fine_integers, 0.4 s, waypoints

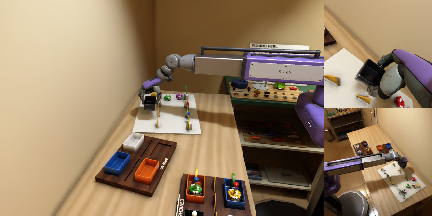R 816 -41 100, 2 -1 -100, 98 19 2, 51, tips 15 13 122, 24 79 123, 6 79 123, -8 28 68, -17 30 59. Base. Camera 522 957 599, 20 -87 -46, -97 -23 1
81559,-4073,10006,19878,24010,70,5066,1481,1337,12227,2359,7892,12321,638,7915,12303,-767,2848,6815,-1657,2973,5948,0,0,0

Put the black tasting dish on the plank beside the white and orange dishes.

77342,5479,10754,20969,22764,213,3597,1636,3726,11710,2240,6556,12207,607,6655,12006,-765,2833,6363,-1626,3070,5841,0,-27,-1
